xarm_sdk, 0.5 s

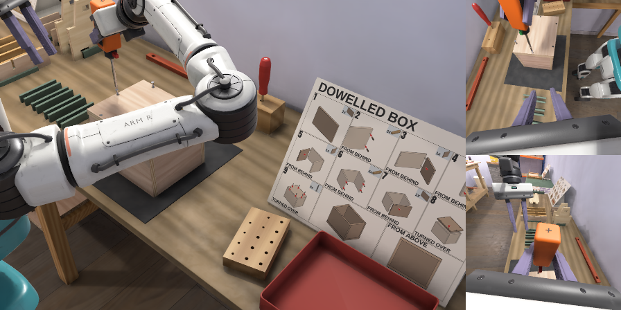R 506 26 306, 25 77 -59, 95 -31 0, 42. L 452 190 231, 7 -43 -90, -99 -14 -1, 37. Base. Camera -192 -743 812, 65 40 -65, 54 -84 1
right.set_servo_cartesian([505.9, 26.1, 306.0, 180.0, -53.8, 71.8])
right.set_gripper_position(277)
left.set_servo_cartesian([452.0, 189.6, 230.8, -179.3, -25.9, -82.3])
left.set_gripper_position(244)
base.move(0.0, 0.0, 0.0)

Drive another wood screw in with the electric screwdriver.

right.set_servo_cartesian([505.6, 26.0, 290.9, 180.0, -53.6, 71.8])
right.set_gripper_position(214)
left.set_servo_cartesian([451.9, 189.5, 230.6, -179.3, -25.9, -82.3])
